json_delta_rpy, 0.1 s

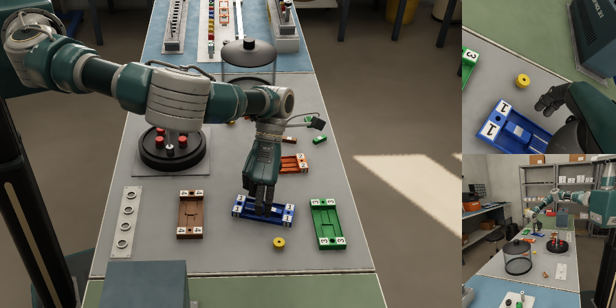R 464 -402 46, 0 0 -100, -60 -80 0, 70, tips 15 4 124, 23 89 125, 6 89 125, -10 41 65, -22 39 59. Base. Camera 106 -1089 832, 28 71 -65, 93 -37 0

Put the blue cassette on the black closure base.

{"arm": {"position": {"x": -0.2, "y": -0.4, "z": -6.5}, "rotation": {"roll": 0.3, "pitch": 0.0, "yaw": 0.0}, "grip": 0.65, "thumb": {"thumb_x": 0.0, "thumb_y": 2.9, "thumb_z": 0.0}, "index": {"index_x": 0.0, "index_y": -2.6, "index_z": 0.0}, "middle": {"middle_x": 0.0, "middle_y": -2.6, "middle_z": 0.0}, "ring": {"ring_x": 0.0, "ring_y": -1.1, "ring_z": 0.5}}}
